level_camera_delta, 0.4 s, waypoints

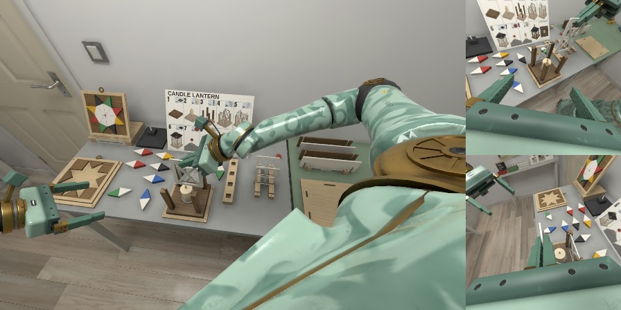R -143 437 350, -83 55 11, 13 0 99, 2. L -375 460 242, 60 58 56, 68 1 -73, 110. Base. Head -38 49. Camera 1544, 0 76 66, 100 0 0

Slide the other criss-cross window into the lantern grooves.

R451508489498499490498 L500500500500501500500 B500500500 E501500
